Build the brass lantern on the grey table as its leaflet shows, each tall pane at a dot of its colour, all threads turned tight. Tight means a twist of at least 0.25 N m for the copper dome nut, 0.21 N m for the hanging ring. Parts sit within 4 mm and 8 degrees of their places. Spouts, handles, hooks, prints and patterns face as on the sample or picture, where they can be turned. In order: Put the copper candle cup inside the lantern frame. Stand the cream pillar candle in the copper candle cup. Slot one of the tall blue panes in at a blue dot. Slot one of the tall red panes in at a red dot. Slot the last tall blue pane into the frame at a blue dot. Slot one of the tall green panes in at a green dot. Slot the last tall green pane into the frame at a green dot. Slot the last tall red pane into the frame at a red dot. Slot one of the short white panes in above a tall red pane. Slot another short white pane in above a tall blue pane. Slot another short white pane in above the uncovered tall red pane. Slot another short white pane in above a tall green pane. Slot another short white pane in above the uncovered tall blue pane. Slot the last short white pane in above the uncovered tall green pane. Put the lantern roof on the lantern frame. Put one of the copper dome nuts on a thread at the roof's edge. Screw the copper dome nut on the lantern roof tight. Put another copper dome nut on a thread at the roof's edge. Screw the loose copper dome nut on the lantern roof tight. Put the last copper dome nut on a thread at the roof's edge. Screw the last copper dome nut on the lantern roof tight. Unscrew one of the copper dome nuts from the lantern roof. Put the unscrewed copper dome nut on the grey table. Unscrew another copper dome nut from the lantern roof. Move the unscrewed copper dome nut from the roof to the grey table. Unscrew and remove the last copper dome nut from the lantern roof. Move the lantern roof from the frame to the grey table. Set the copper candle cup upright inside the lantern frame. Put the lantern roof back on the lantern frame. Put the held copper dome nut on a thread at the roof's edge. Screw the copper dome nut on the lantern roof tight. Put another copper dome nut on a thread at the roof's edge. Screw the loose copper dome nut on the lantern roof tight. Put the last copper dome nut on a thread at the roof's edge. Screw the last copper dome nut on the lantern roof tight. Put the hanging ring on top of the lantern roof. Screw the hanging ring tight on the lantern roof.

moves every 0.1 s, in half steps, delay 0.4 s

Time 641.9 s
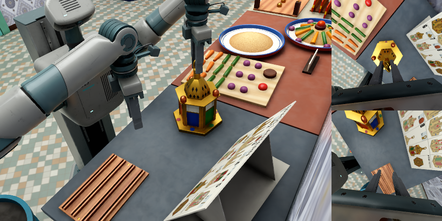C542 R467640398500600500536500407042e403594347 L516639459500600500528500404025e535585540

L498502501500636500500
L498502501500640500500
L498502501500640500500e529544479
L498502501500640500500
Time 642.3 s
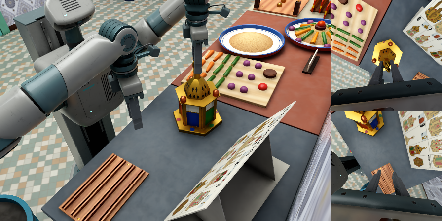C542 R467640398500600500536500407042e403594347 L516639459500600500500500400025e536587539

L498502501500642500500e526540480
L498502501500642500500
L498502501500642500500
L499502502500642500500e525546476
